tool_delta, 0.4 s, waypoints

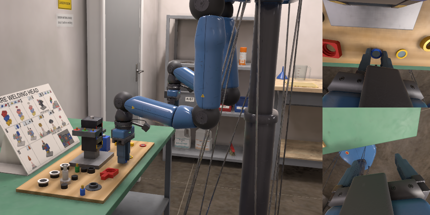R 71 425 1848, 0 100 0, 24 0 97, 94. L -132 503 1396, 0 100 0, 36 0 93, 29. Base. Camera 1395, 1 21 98, 100 -3 0

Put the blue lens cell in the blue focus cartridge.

R500500500 L561598430501500519497 B500500500
